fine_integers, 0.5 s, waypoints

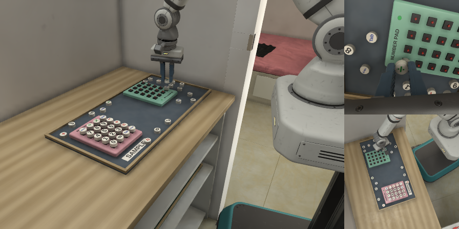R 544 -135 85, -1 -7 -100, 100 6 -2, 19. Base. Camera 278 765 482, 22 -83 -51, -96 -28 4
54415,-13469,8474,21248,22562,-927,1902,0,0,0

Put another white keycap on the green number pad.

55624,-12350,8177,21852,22016,-824,43,7,0,0
